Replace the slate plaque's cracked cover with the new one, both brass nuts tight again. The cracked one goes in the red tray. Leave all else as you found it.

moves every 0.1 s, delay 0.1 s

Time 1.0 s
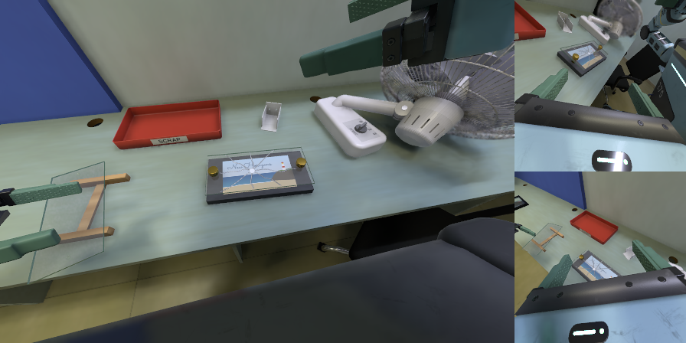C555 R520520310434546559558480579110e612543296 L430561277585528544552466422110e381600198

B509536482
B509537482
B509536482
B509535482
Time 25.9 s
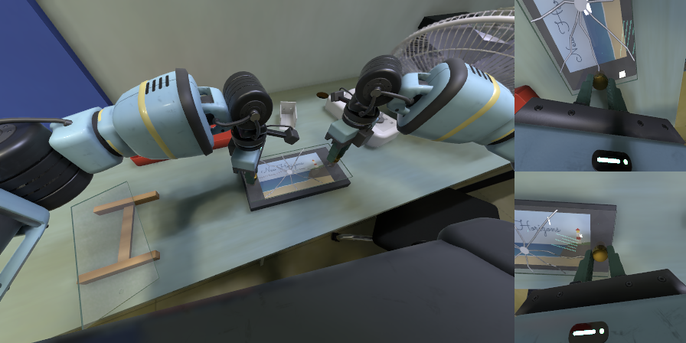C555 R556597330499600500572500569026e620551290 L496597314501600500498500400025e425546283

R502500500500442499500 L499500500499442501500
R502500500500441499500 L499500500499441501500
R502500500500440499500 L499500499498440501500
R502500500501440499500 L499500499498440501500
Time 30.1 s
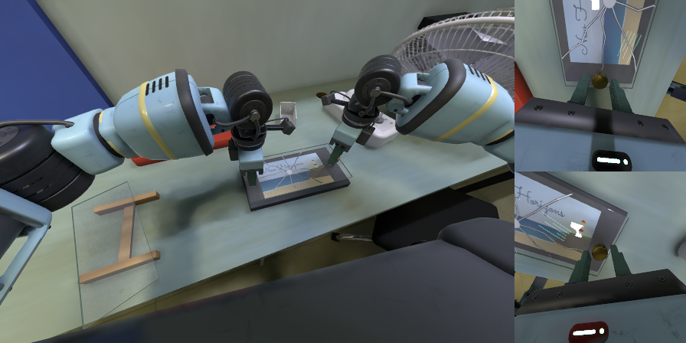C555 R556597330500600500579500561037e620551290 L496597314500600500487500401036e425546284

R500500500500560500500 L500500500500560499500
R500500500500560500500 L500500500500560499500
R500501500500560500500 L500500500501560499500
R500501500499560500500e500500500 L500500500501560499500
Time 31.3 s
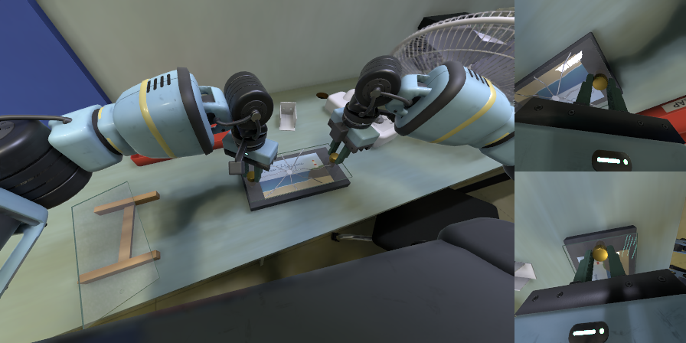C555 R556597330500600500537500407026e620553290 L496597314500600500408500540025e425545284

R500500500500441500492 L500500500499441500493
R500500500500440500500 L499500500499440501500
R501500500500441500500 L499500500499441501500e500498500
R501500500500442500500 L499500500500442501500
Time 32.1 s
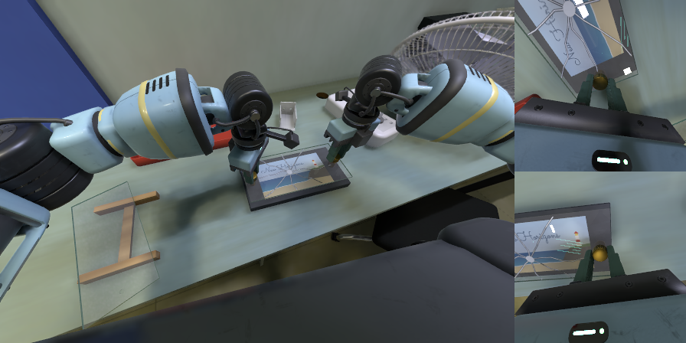C555 R556597330500600500588500548025e620551290 L496596314501600500472501404025e425546284

R501500500500442500500 L498500499499441501500
R501500500501441500500 L498500499498441501500
R501500500501440499500e502495499 L498500499498440501500
R501500500501440499500 L498500499498440501500
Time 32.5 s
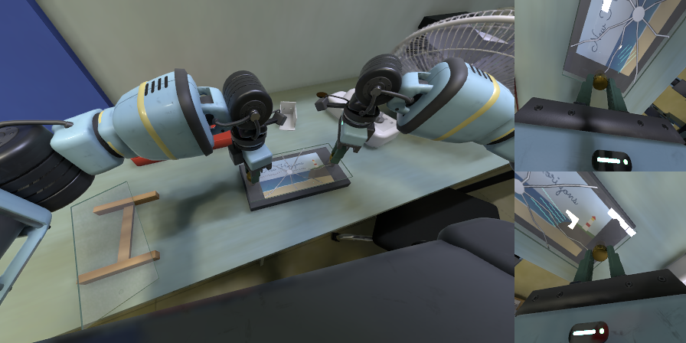C555 R556597330500600500520500598025e620551290 L496596315501600501555500416025e425547283

R501500500500440499500 L499500499498440501500
R501499500500440500500 L499500499499440501500
R501499500501440500500 L499499498499440501500
R501499501501442500500 L499499498499442501500
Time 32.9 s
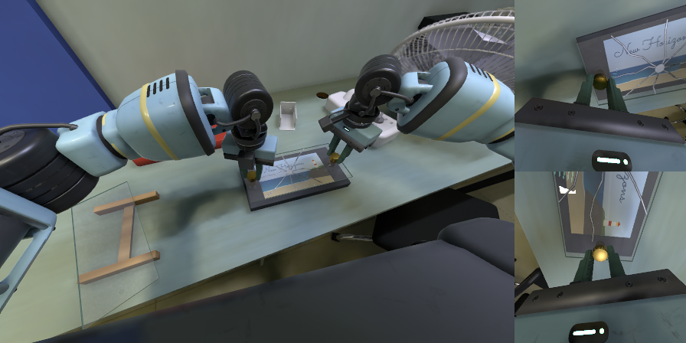C555 R556597330500600500436500577025e620550290 L496596315500600501600500491025e425549283

R501498501501443500500e499496501 L499499499499443501500
R501498501501443500500 L499498499499443501500
R501497501501447500500 L499498499499447501500
R501497501501455500500 L500497499499455501500
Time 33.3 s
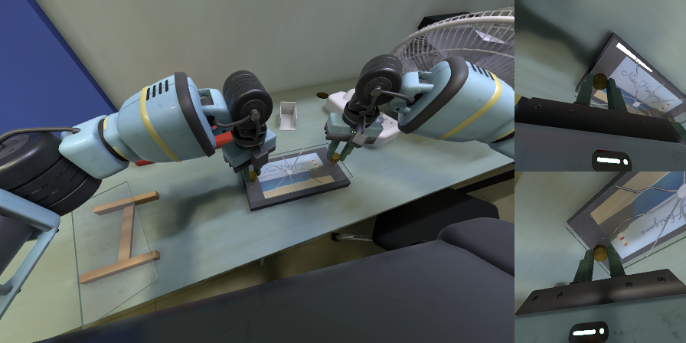C555 R556597330500600500400500492025e621549290 L496596314500600501565499576025e425551283

R501497501501468500500 L500497499499468501500
R501497501501484500500 L500497499499484500500
L500497499500496500500
hold
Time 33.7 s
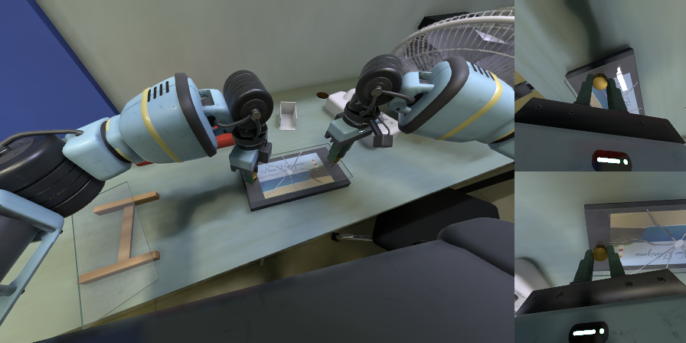C555 R556597330500600500411500455025e621549289 L496596314500600500531500595025e425551283

hold
R500500499500500500500 L500500499500500500500
hold
hold
hold
R500500500500500500500 L500500500
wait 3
R500498500500516500511 L500499500500515500511
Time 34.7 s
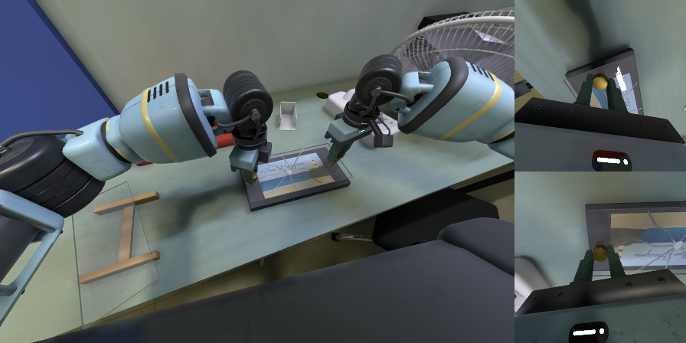C555 R556597330500600500411500454025e621549290 L496596314500600500531500595025e425551283

R501497500500532500500 L500498500500532500500
R501498500500545500500 L500498499500545500500
R500500500500553500500 L500499499501552499500
R499500501500556500500 L500500500501556499500
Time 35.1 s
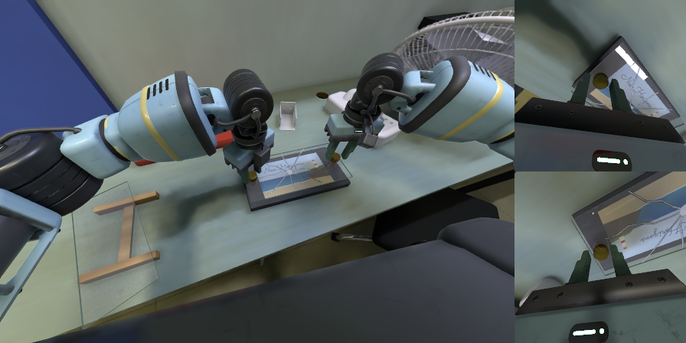C555 R556596330500600500401500515036e620550290 L496596314500600500580500560036e425550283

R500500500500557500500e500499500 L500500501500557500500
R500500500500557500500 L500500500500557500500
R500500500500557500500 L500501500501557499500
R500501500500558500500 L500501500501558499500
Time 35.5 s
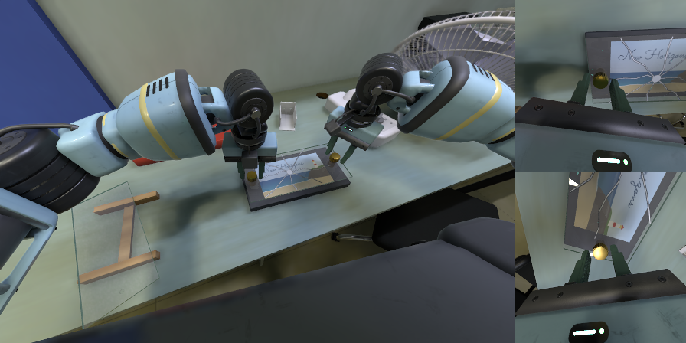C555 R556596330500600500445500584036e620551290 L496596314500600500598500479036e425549283

R500501500500559500500 L500500500500559500500
R500500500500560501500e500499500 L500500500500560500500
R500500500500558501500 L500500500500558499500
R500500500500557500500 L500500500501557499500
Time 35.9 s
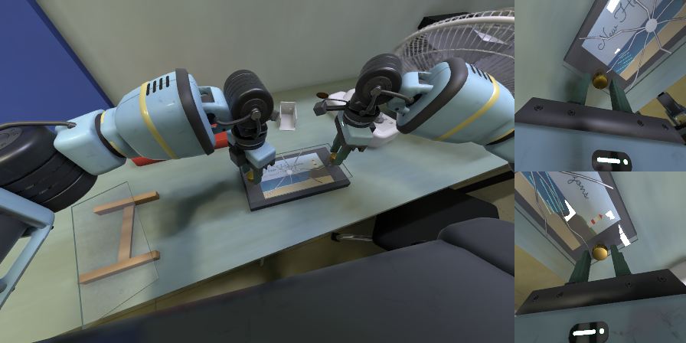C555 R556597330500600500519500598036e620551290 L496596314500600500556500417036e425547284

R500500500500558500500 L500500500501557499500
R500501500500557500500 L500501500500557500500
R500501500500557500500e500499500 L500501500500557500500
R500500500500557500500 L500500500501557499500
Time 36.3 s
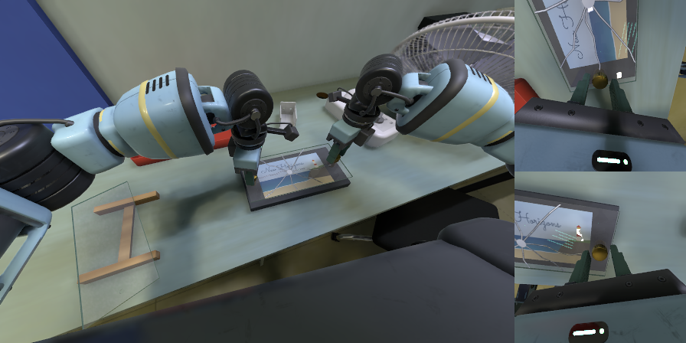C555 R556597330500600500591500541036e620552290 L496596314500600500465500406036e425546284

R500499500500557500500 L500500500501558499500
R500501500499557500500 L500500500500557500500
R500501500500557500500 L500500500500557500500
R500501500500557500500e502499499 L500500500500557499500
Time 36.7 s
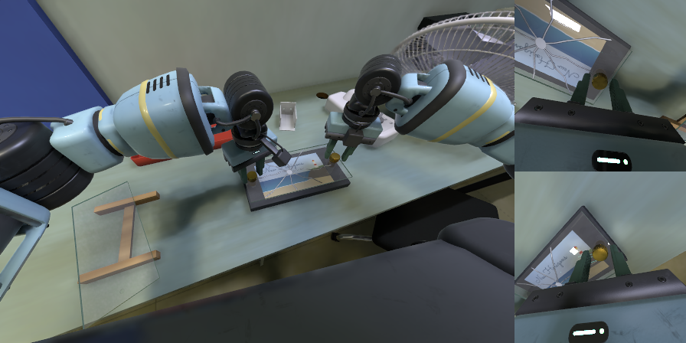C555 R556597330500600500591500459036e620553290 L496597314500600500406500465036e425546284

R500500500500558500500 L500500500500557499500
R500500500500555500500 L500500500501555500500
R500500500500548500500 L500500500501548500500
R500500500500534500484 L500501500500534500484
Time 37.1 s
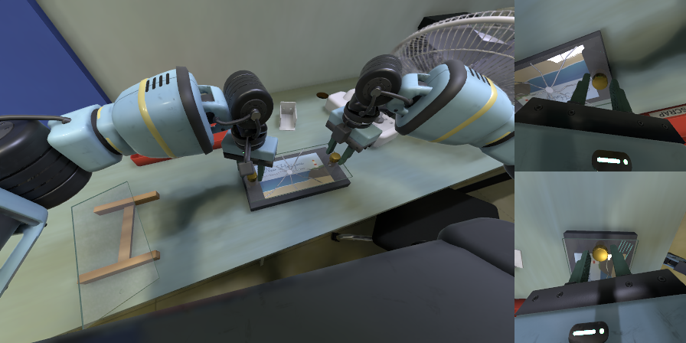C555 R556597330500600500542500409036e620553290 L496596314500600500406500535036e425545284

R500500500500504500500 L500501500500504500500
R500500500500475500500 L500500500500475500500
R500500500500455500500 L500500500500455500500
R500500500500444500500 L499500500499444500500
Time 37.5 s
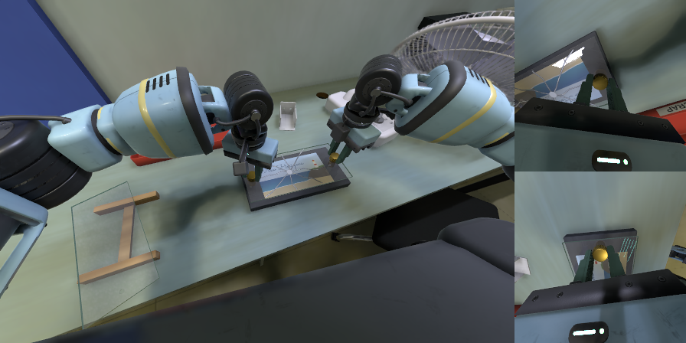C555 R556597330500600500556500417025e620553290 L496596314500600500402500519026e425545284

R500500500500440500492e501495500 L499500500499440501492
R500500500500440500500 L499500500499440501500
R501500499500441500500 L499500500500441501500
R501500499500443500500 L499500500499443501500e499498500
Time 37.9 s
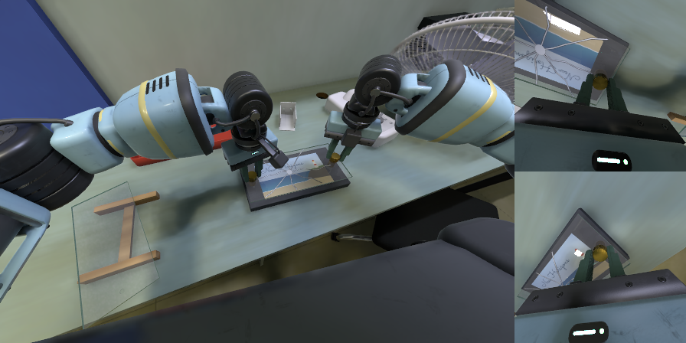C555 R556597330500600500598500480025e620552290 L496597314501600500417501445025e425546284

R501500499500442500500 L499500500499443501500
R501500500500443500500 L499500500499443501500
R501500500500442500500e501496500 L499500500499441501500
R501500500500441500500 L499500500499440501500
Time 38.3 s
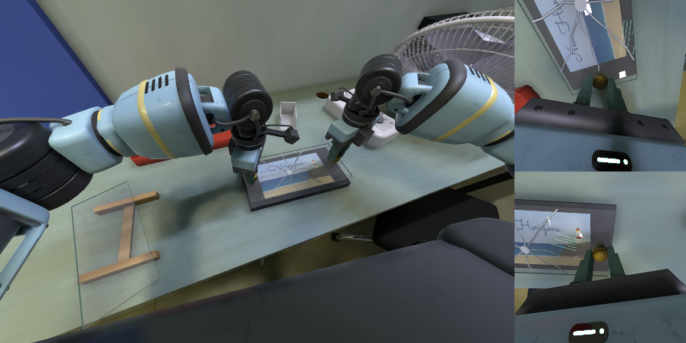C555 R556597330500600500579500561025e620552290 L496596314501600501486501401025e425546284

R501500500501440499500 L499500500498440501500
R501500500501440499500 L499500500498440501500
R502500500500440500500 L499500499499440501500
R502500500500440500500e500496500 L499500499499440501500
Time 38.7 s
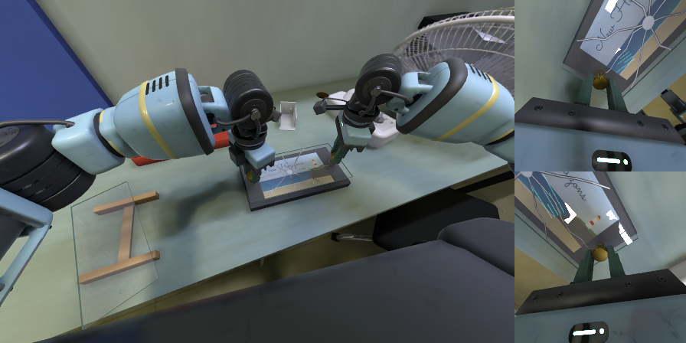C555 R556597330500600500491500600025e620551290 L496596314500600501576500435025e425547283

R502500500501440499500 L499500499499440501500
R502499501501440499500 L499500499499439501500
R501499501500440499500 L499499499499440501500
R501498501500440500500 L499499499499441501500
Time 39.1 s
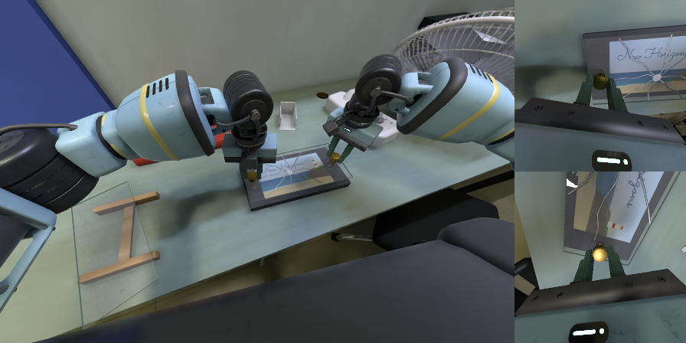C555 R556597330500600500417500556025e620551290 L496596314500600501598500519025e425549283

R501498501501441500500e502496499 L499498499499441501500
R501498501501443500500 L499498499499442501500
R501497501501450500500 L499498499499450501500
R501497500501459500500 L500498500499459500500
